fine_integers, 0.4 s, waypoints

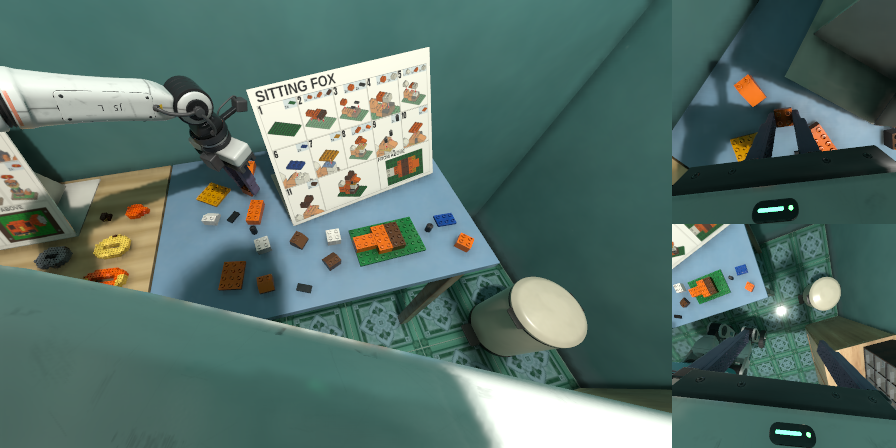R 373 -384 358, 0 0 -100, 0 -100 0, 128. L 519 333 21, 15 -5 -99, -29 -96 0, 30. Head 12 57. Camera 138 15 514, 53 11 -84, 21 -98 0
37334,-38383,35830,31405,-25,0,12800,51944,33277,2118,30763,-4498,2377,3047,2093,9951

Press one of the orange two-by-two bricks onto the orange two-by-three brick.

37336,-38376,35824,31406,-22,-1,12800,50995,33899,4310,30684,-4900,2365,0,2088,9951
